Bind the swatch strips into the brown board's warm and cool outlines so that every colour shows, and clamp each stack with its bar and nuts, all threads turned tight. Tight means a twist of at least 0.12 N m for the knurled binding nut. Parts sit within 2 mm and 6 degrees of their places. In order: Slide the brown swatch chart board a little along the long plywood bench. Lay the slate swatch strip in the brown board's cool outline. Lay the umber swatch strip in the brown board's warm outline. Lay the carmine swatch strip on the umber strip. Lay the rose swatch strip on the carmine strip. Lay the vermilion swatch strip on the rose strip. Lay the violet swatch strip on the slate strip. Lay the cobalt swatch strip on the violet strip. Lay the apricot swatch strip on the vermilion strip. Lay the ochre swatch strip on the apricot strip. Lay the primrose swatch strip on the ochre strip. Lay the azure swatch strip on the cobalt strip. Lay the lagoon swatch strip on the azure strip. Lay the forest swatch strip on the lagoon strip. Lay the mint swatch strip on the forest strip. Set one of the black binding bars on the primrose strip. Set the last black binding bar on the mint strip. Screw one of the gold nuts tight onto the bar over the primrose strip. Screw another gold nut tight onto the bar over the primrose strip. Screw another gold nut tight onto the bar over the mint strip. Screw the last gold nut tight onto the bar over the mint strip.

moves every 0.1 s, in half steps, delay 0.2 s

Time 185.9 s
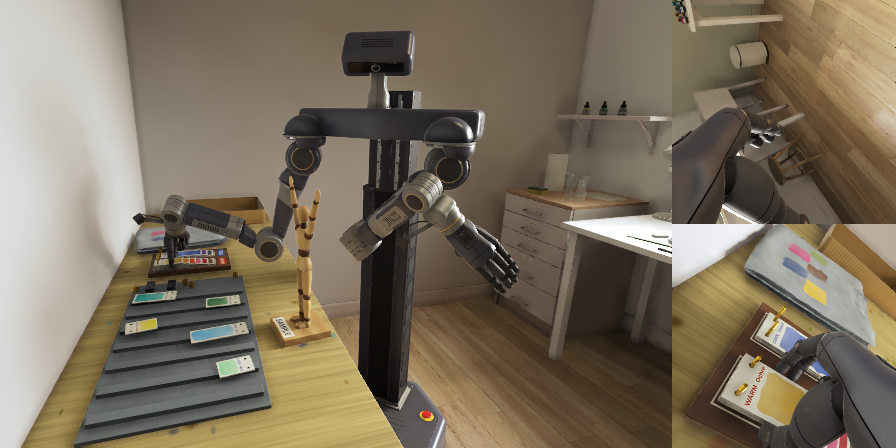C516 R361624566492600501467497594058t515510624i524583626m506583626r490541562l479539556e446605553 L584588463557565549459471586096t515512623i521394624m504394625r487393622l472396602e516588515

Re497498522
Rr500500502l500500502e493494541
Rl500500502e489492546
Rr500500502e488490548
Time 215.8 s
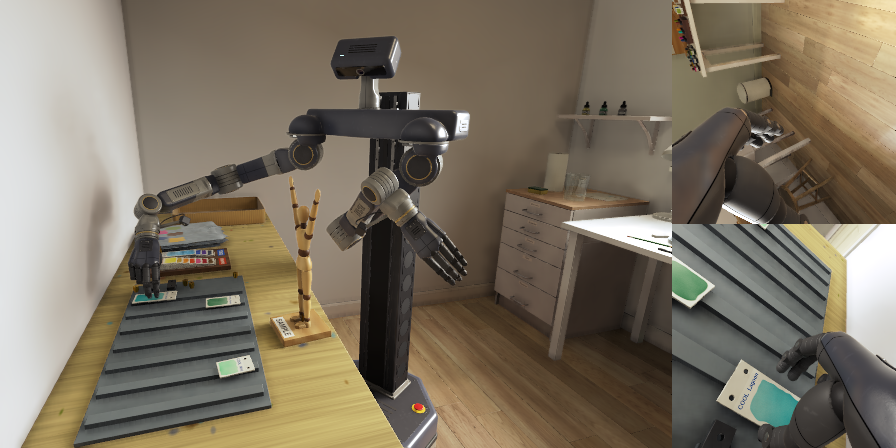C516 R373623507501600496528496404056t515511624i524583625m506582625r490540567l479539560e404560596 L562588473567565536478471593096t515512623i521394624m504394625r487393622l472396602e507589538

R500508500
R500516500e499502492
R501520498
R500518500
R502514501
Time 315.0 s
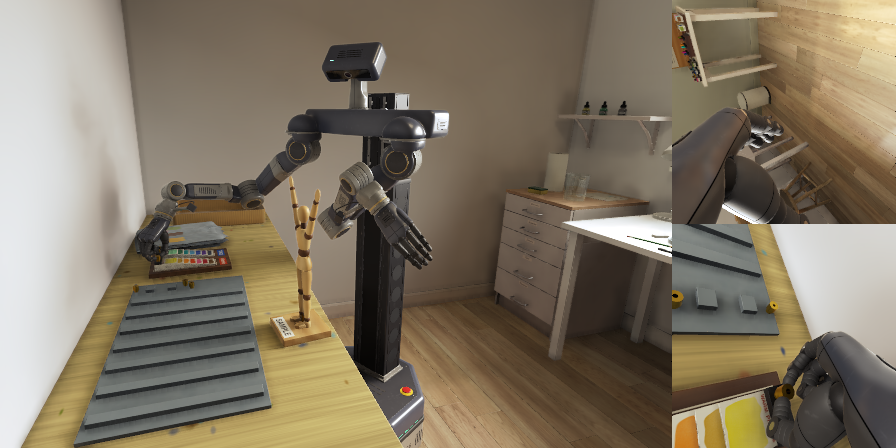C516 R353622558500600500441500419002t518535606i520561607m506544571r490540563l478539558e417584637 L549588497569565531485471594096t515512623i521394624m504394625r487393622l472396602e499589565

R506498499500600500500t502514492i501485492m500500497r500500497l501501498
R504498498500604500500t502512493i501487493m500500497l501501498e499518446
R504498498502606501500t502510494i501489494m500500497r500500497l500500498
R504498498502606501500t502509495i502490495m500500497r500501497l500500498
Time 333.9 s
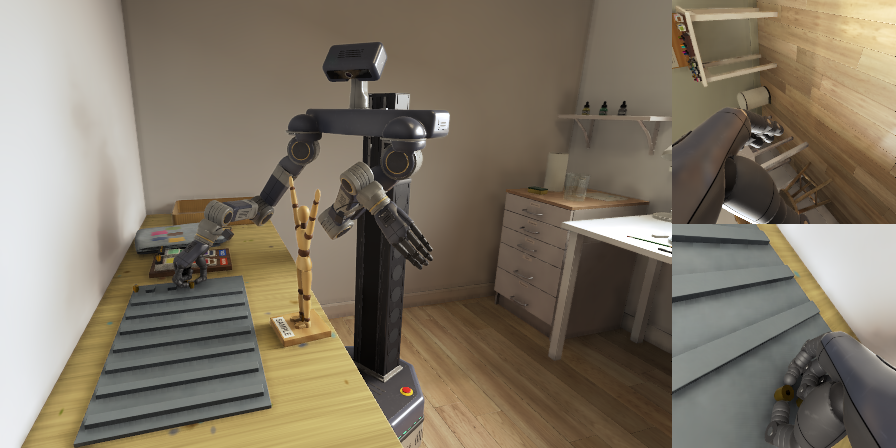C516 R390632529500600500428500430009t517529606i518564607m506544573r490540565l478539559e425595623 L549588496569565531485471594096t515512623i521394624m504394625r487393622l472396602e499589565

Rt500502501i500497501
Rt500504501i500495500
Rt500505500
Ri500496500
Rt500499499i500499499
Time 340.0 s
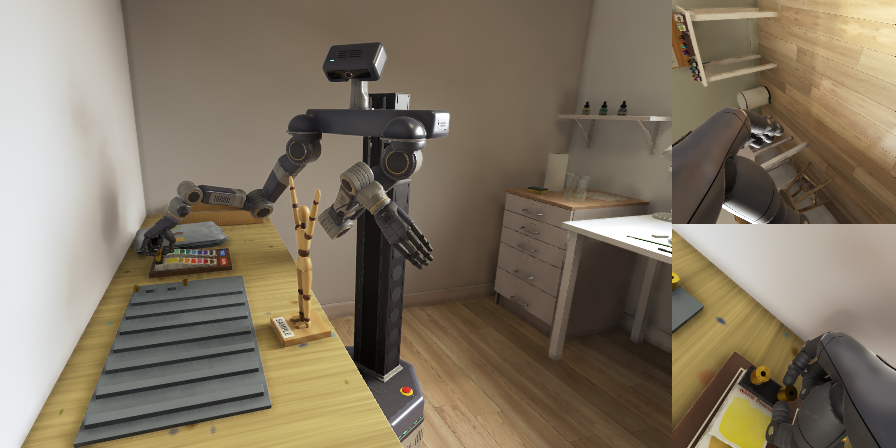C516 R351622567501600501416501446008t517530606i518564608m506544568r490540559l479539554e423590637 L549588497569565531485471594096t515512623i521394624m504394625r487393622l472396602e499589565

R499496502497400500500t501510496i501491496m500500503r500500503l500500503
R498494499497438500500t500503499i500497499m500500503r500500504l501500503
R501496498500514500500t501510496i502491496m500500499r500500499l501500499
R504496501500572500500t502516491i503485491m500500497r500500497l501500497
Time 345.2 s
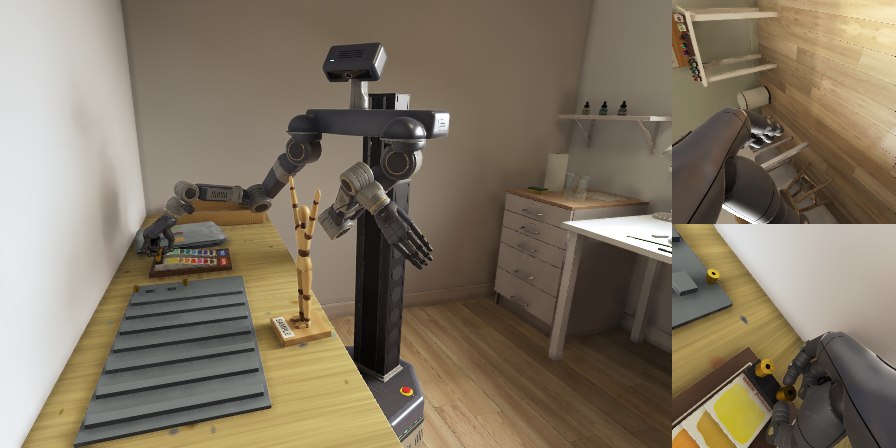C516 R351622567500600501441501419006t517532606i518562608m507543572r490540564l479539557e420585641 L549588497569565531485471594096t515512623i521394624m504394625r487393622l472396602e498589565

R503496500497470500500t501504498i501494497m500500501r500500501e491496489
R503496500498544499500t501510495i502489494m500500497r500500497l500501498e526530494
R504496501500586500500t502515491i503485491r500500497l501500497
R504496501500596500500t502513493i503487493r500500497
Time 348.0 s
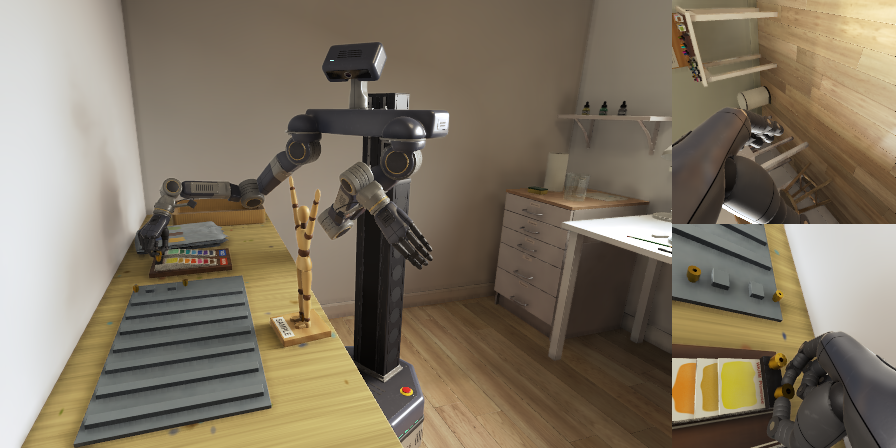C516 R350622567500600500475500403002t517535606i522560607m507543571r490540563l479539557e415581638 L549588497569565531485471594096t515512623i521394624m504394625r487393622l472396602e499589565

Rt502512493i499487493m500500497l501501498
Rt502511494i500489494m500500497r500500497l500500498
R503496500t502509495i501490495m500500497r500501497l500500498
Rt502507496i502492496m500500497l500500498
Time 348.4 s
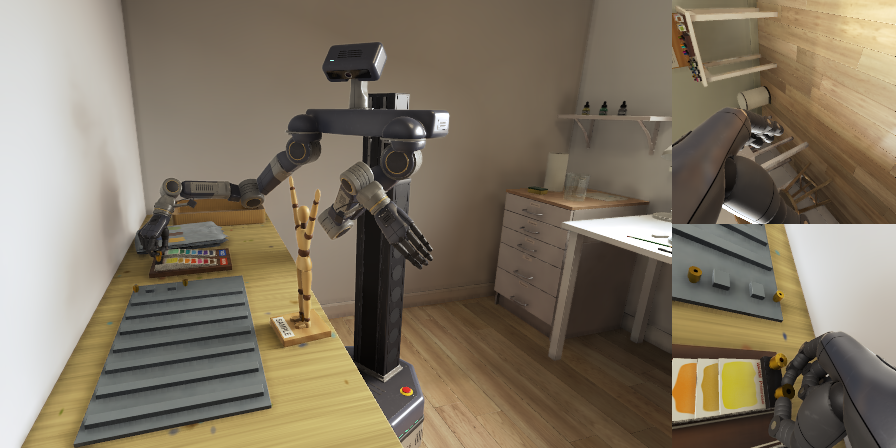C516 R350622566500600500475500403002t517535606i518560608m507543568r490540560l479540555e415581638 L549588497569565531485471594096t515512623i521394624m504394625r487393622l472396602e499589565

Rt501506497i501494497m500500497r500501498l500501498
Rt502505498i501495497r500501498l500501498
Rt501504498i500496498m500501498
Rt501503498r499501499l500501499
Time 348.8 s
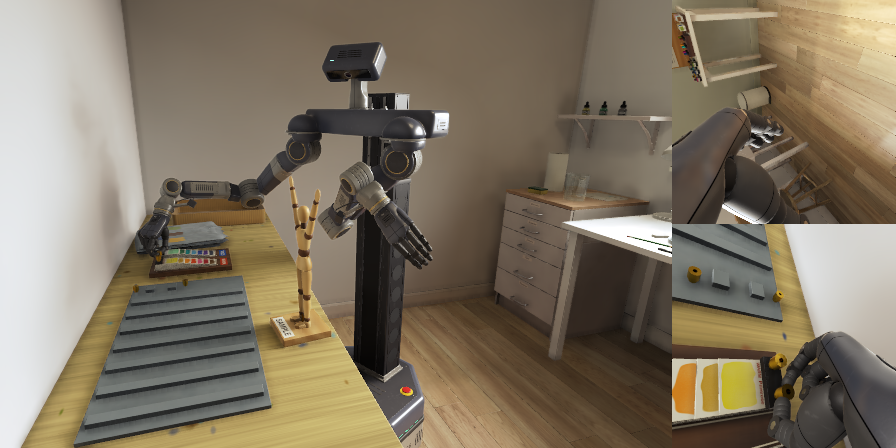C516 R350621566500600500475500403002t518534606i518560608m507544564r490541557l478541552e415581638 L549588497569565531485471594096t515512623i521394624m504394625r487393622l472396602e499589565

R504498501500528500500i501497498r499502499e511506513
R504498501501568498500
R506498502500590500500t501503499m500500501r500501500
R506498499502594501500t501504498i501496498
R506498499502596501500t501506498i501494497
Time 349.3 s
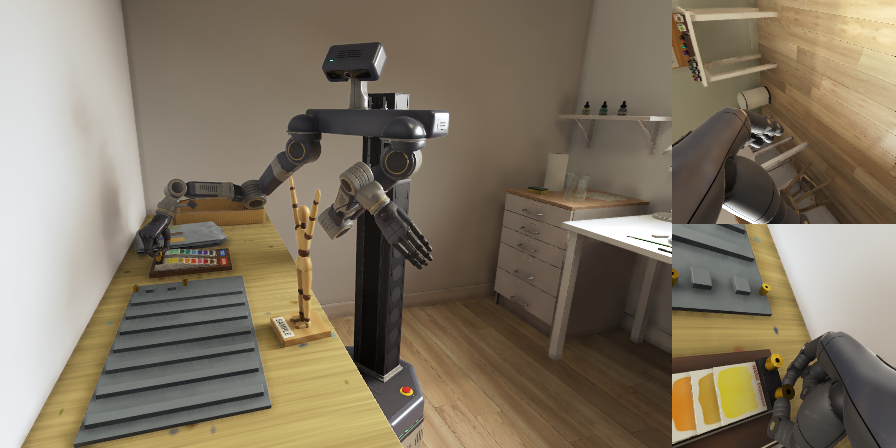C516 R351622567501600500445501417003t518534606i518560608m507544563r490543556l478542551e420586640 L549588497569565531485471594096t515512623i521394624m504394625r487393622l472396602e499589565

R506498499502602501500i501493497m500501499
R506498499502606501500
R505498496502606501500e479502433
R504498498502606501500
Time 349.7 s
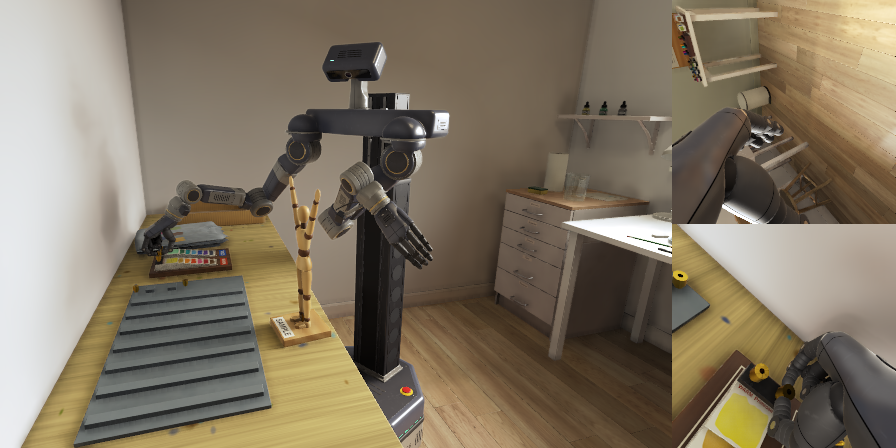C516 R351622567501600500401501486003t518535606i518560608m507545563r490543556l478542551e423591631 L549588497569565531485471594096t515512623i521394624m504394625r487393622l472396602e499589565

R504498498502606501500
R505498496502588501500t501503498i501496498e468478424
R504498498502546501500t500501500i500499500
R503498500500496500500t500499500i500501500
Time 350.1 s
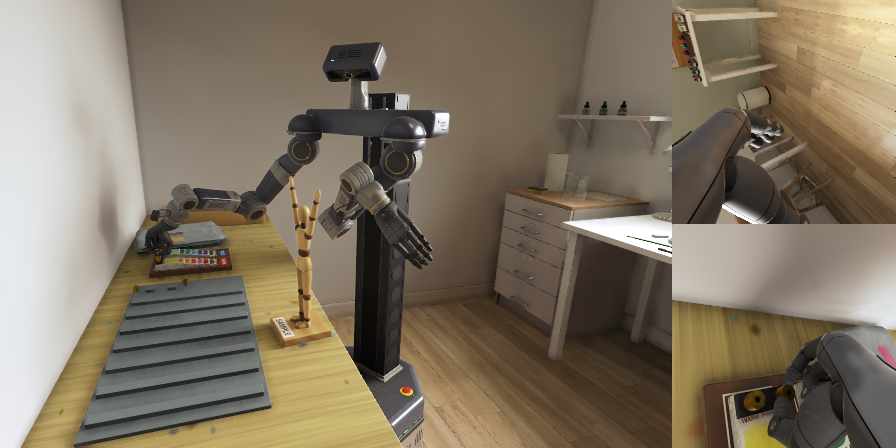C516 R351622567500600500414500551003t517535606i518560608m507545563r490543556l478542551e416589616 L549588496569565531485471594096t515512623i521394624m504394625r487393622l472396602e499589565

R502498501501444498500t500497501i499503500
R502498501501408498500e527518573
R502498501500396500500
R502498501500396500500t500499500m500499502r500499501l500499501e527504573
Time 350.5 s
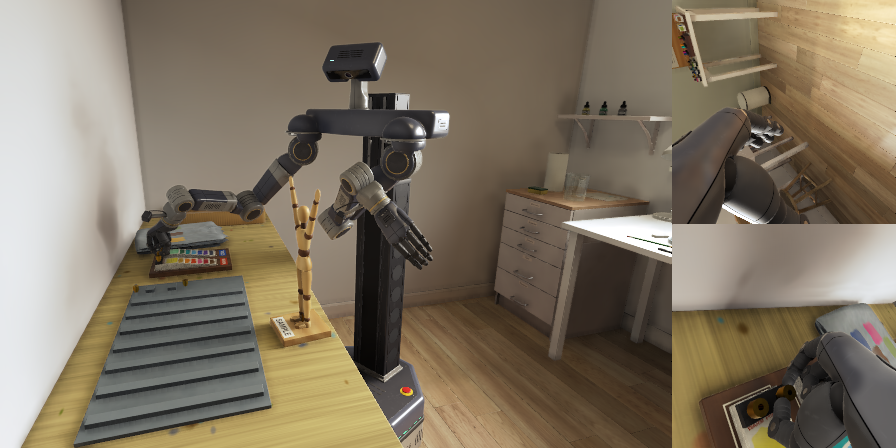C516 R351622566501600500404501527007t517532607i518563608m507545563r490543556l478542551e419591623 L549588496569565531485471594096t515512623i521394624m504394625r487393622l472396602e499589565

R502500501500396500500m500499505r500500503l500500503
R500498500500398500500t500499500m500500506r500498506l500499504
R499498502498402499500m500500506r500499504l501497504e486470544
R499498502498404499500t500502500i500498500m500499507r500498507l501498506
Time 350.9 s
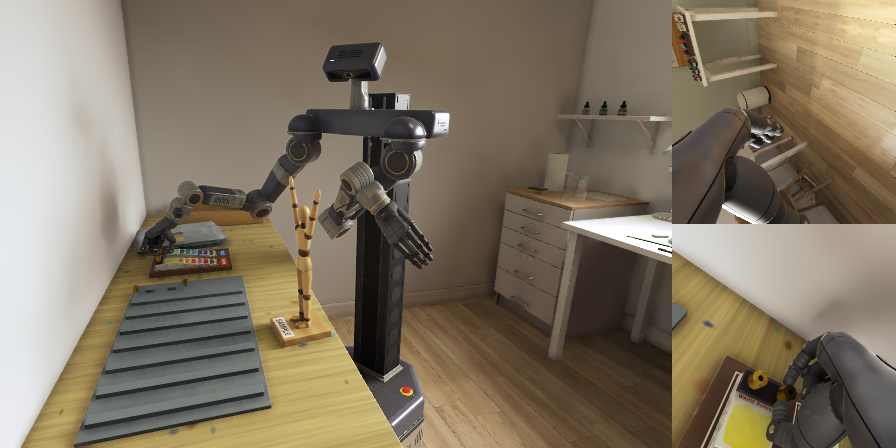C516 R351622566501600501409501460008t517531607i518563608m507544566r490542558l478541553e423590637 L549588497569565531485471594096t515512623i521394624m504394625r487393622l472396602e499589565

R499498502498404499500t501507497i501494497m500499504r500499504l501499504
R500496500497414500500t500503500i500496500m500499504r500499504
R503496500497478500500t501507497i501493497m499500500r500500499
R504496501500552500500t501513493i502488493m500500497r500500497l500500498
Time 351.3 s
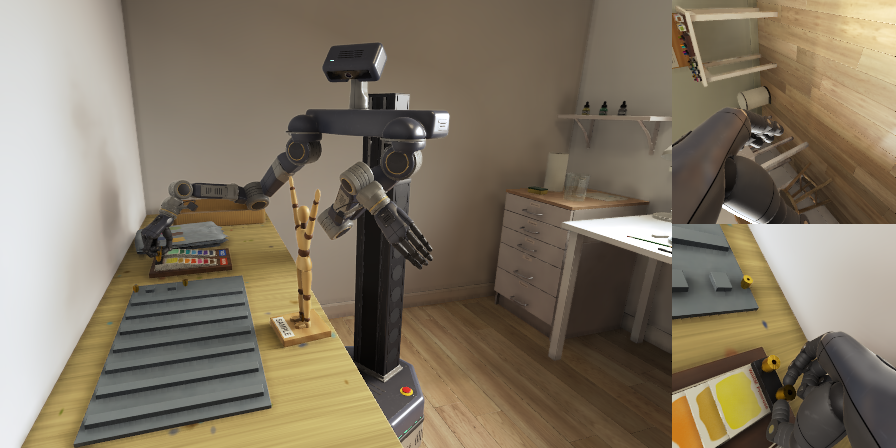C516 R351622566500600501464501407003t518534606i518561607m507543573r490540565l479539559e416582640 L549588497569565531485471594096t515512623i521394624m504394625r487393622l472396602e498589565

R504498501500588500500t502516491i503486491m500500497l501500497e531528508
R504498501500594500500t502513492i503487492m500500497r500500497
R506496499500598500500t502512493i503488493m500500497r500500497l501501497
R506496499502604501500t501510494i502489494m500500497
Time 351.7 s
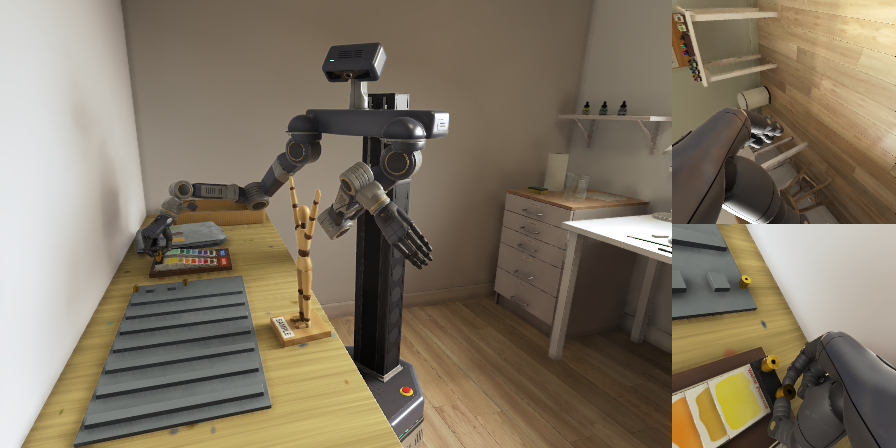C516 R351622567501600500429501430002t517535606i518561608m506543571r490540563l479539557e422587640 L549588497569565531485471594096t515512623i521394624m504394625r487393622l472396602e499589565

R505496496502606501500t501509495i500490495m500500497r500500497l500500498e490514439
R505496496500606503500t501508496i499491496m500500497r500501497l500500498
R504496498500606503500t501507496i500492496m500500497l500500498e467488418
R503496500502606501500t502506497i501493497m500500497r500501498l500501498
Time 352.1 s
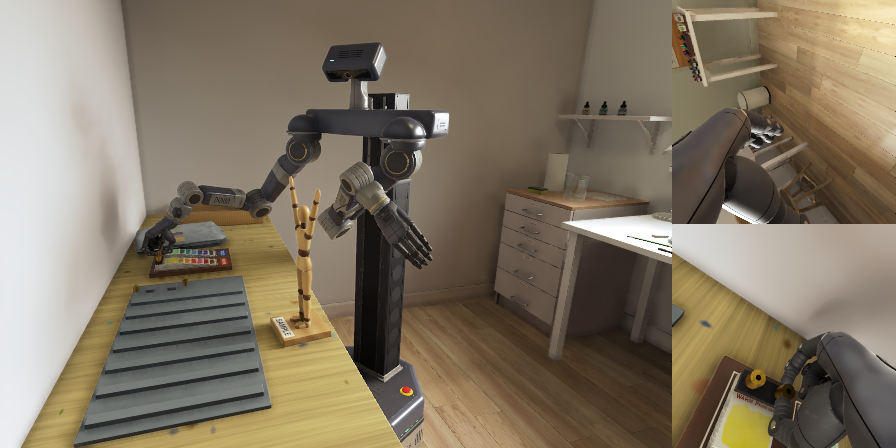C516 R351622567501600500400501499002t517535606i519560608m506543567r490540560l479540554e420591628 L549588497569565531485471594096t515512623i521394624m504394625r487393622l472396602e499589565

R504496498502582501500t501503498i501496498m500500499r500500499l500500499
R504496498502538501500t500501500i501500500m500500502r500499501l500500501
R503496500500486500500t500499500i500502500
R502496501500436500500t500497500i500503500e514512556
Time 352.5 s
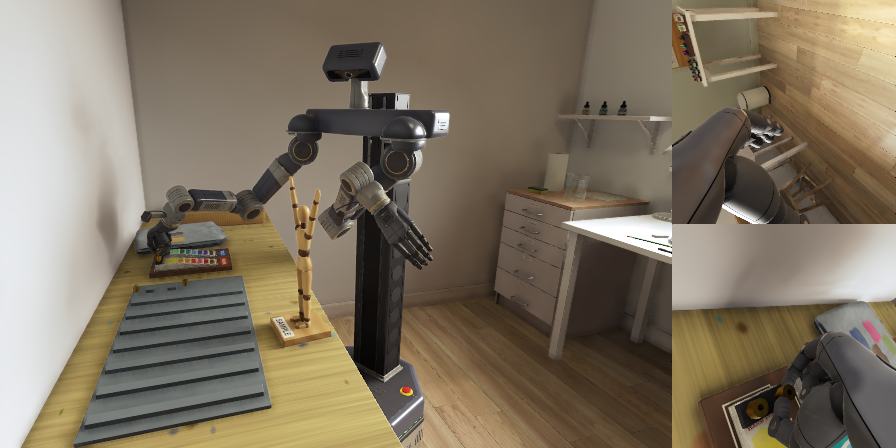C516 R352622566500600500420500560003t517535606i518561608m506544564r490541557l478540552e415588615 L549588496569565531485471594096t515512623i521394624m504394625r487393622l472396602e499589565

R500498503500406500500t500497500
R500498503500396500500
R500498500500394500500e524500573
R500498500500396500500t500499500m500500503r500500502l500500502
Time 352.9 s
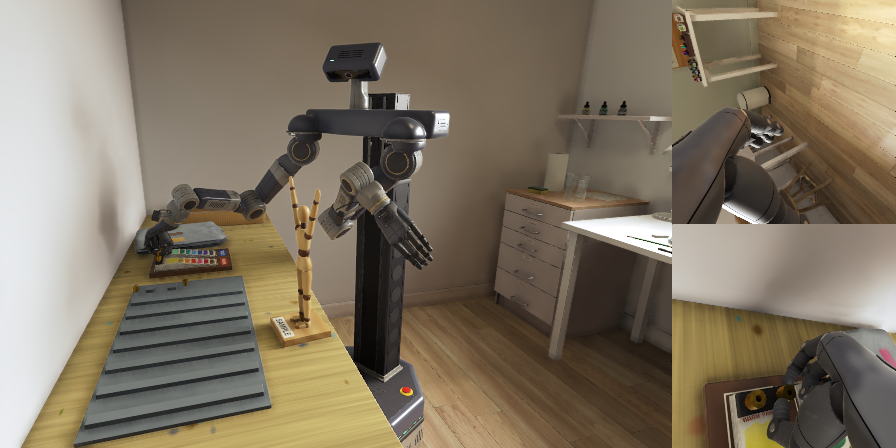C516 R351622566501600500400501504007t517532606i518564608m506544567r490540559l478540553e421591629 L549588497569565531485471594096t515512623i521394624m504394625r487393622l472396602e499589565

R500498500500398500500i499500500m500500505
R500498500497402500500m500500506r500501504
R499498502497404500500t501502500i500499499m500500505r500500506l501499505
R499496502498406499500t501508497i501492496m500500501r500500504l501499503
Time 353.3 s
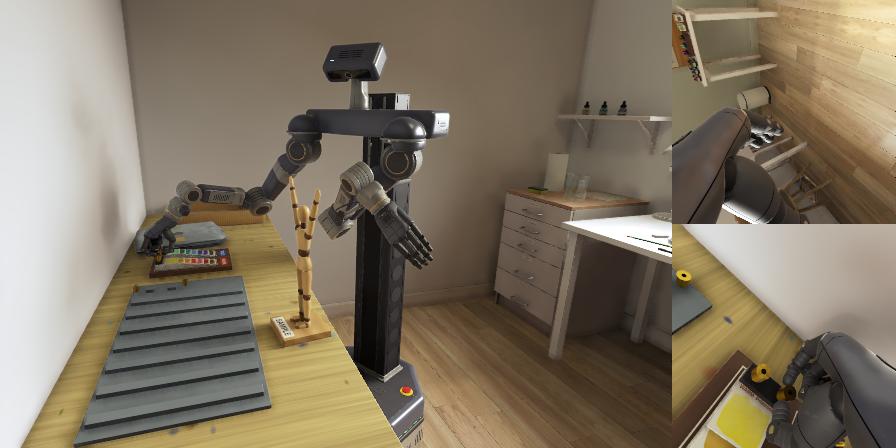C516 R351622566501600501420501440008t517531606i518564608m506543570r490540560l478540555e421587640 L549588497569565531485471594096t515512623i521394624m504394625r487393622l472396602e499589565

R500496500498414499500t500503500i500498500m500500501r500500503l501499503e458456490
R501496498497448500500t501508496i502492496m500500499r500500499l500501500
Rt502515492i503486492m500500497r500500497l500500498
Rt501517490i503484490l501500497
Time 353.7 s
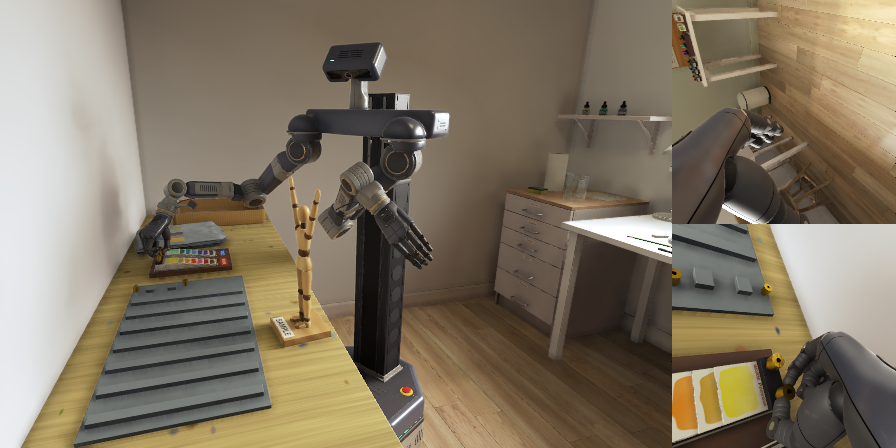C516 R351622566501600500472501404004t518534606i518561607m506543573r490540565l479539559e414579640 L549588497569565531485471594096t515512623i521394624m504394625r487393622l472396602e499589565

R503496500500500500500t502514492i502486492m500500497r500500497l501500497
R503496500500508500500m500500497r500500497
R504498501502544501500t503512493i500487493m500500497l500500498
R506500499502578501500t503511494i499488494m500500497r500500497l500500498
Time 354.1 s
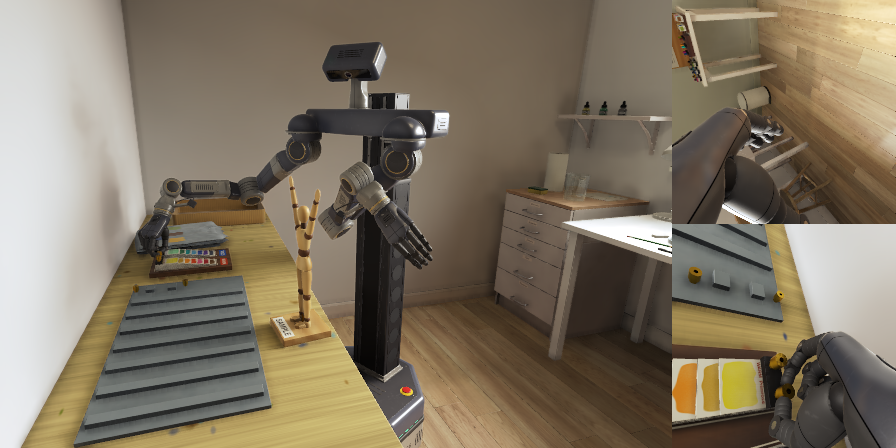C516 R351622566500600500474500403002t517535606i521560607m506543570r491540562l479539556e415580640 L549588497569565531485471594096t515512623i521394624m504394625r487393622l472396602e499589565

R506498499500590500500t503510495i499490495m500500497l500500498
R504498501500592500500t503509495i500491495m500500497r499501497l500501498
R506500499500596500500t503508496i500492496m500500497l500501498e512526472
R506500499502602501500t503507496i500493496m500501498
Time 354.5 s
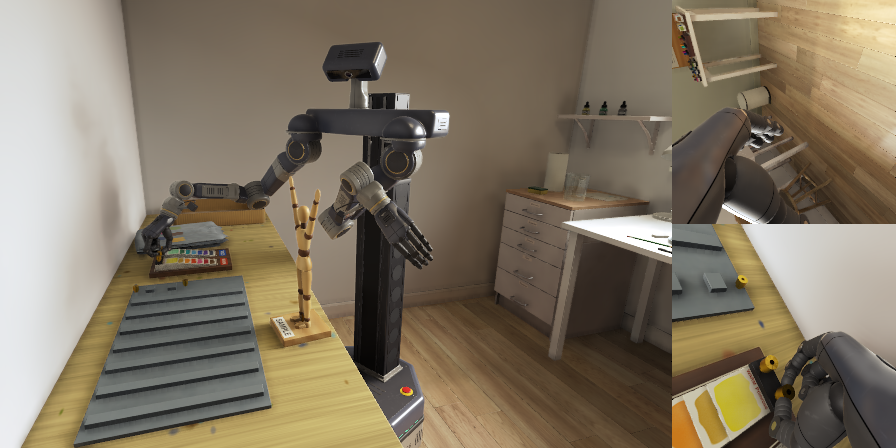C516 R351622567501600500427500432002t517535606i520560607m506543566r491540559l479539553e422587640 L549588497569565531485471594096t515512623i521394624m504394625r487393622l472396602e499589565

R504498498502604501500t502506497i500494497r500501499l500501499
R504498498502606501500m500501499l500501499e474502425
R504498498502606501500m500501499r500502499
R504498498502606501500t502505498i501495498r500501499e463480410
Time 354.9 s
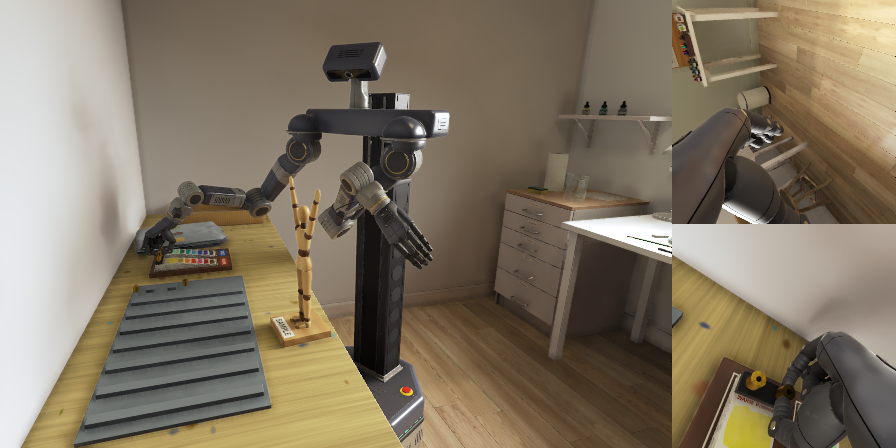C516 R351622566501600500400501501003t517534606i518560607m506544563r490541557l478541552e420590628 L549588497569565531485471594096t515512623i521394624m504394625r487393622l472396602e499589565

R504498498502578501500t501503499i500497499
Rt500499500i500501500m500499501r500499501
R503498500500478500500t500498500i500502500r500499501
R502498501501430498500t500497501i500503500
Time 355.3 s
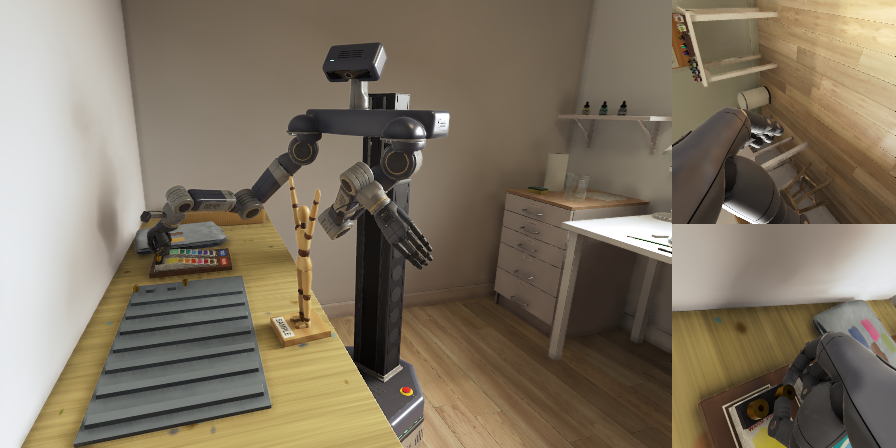C516 R352622566500600500420500561004t517534606i518561608m506545563r490542556l478541551e414587615 L549588496569565531485471594096t515512623i521394624m504394625r487393622l472396602e499589565

R500498503501404498500e527514580
R500498503500398500500t500498500
R502498501499396502500m500500504r500500503l500499504e526498575
R502498501499396502500t500499500m500500506r500499504l500499503
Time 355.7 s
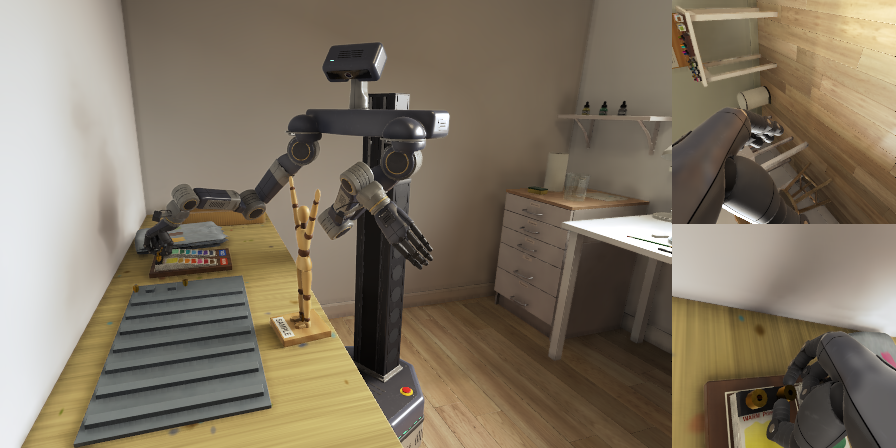C516 R351622566501600501400501502007t517532606i518564608m506544564r490541557l478541551e420590630 L549588497569565531485471594096t515512623i521394624m504394625r487393622l472396602e499589565

R499498502498398499500m500499507l501498506
R499498502498402499500m500500506r500499505l500500503
R499498502498404499500t500502500m500500505r500500506l501499505
R499498502498406499500t501506498i501495498m500500502r500500503l500500502
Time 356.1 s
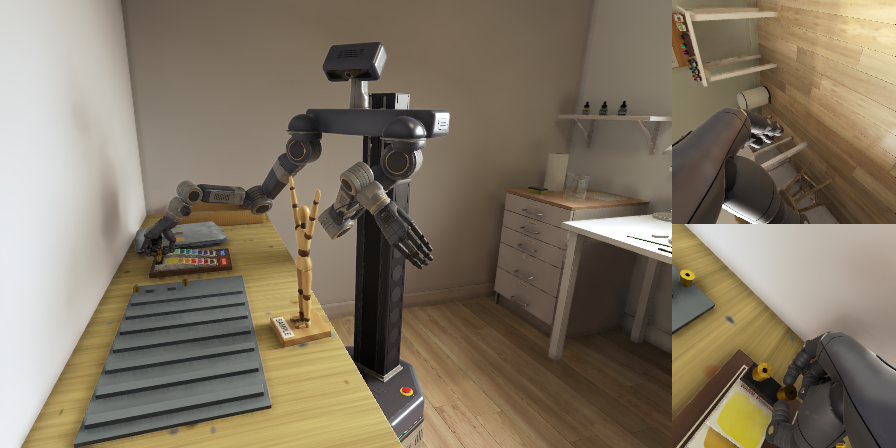C516 R351622566501600501427501432008t517531606i518564608m506543571r490540561l479540556e421585641 L549588497569565531485471594096t515512623i521394624m504394625r487393622l472396602e499589565

R500496500497428500500t500503500i500496500m500500502r500500502l501499502
R501496498499498502500t501507497i501493497m500500499r500500499e497494505
R503496500500562500500t501514493i502487493m500500497r500501498l500500498
R504496501500588500500t502520488i503483489r500500497l501500497
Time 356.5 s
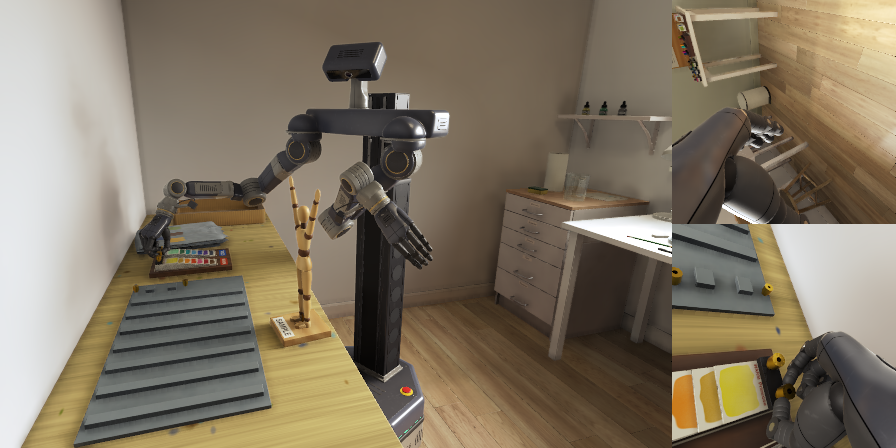C516 R351622566500600500465500406004t518533606i518561607m506543574r490540565l479539559e416580641 L549588496569565531485471594096t515512623i521394624m504394625r487393622l472396602e499589565

R504496501499592502500t503518489i504484490m500500497r500500497
R504496498500596503500t503517490i503484491m500500497r500500497l501501498
R504496498502600501500t503515491i502485492m500500497r500500497l500500498e498522452
R504496498500604500500t503514492i503487493m500500497l500500498
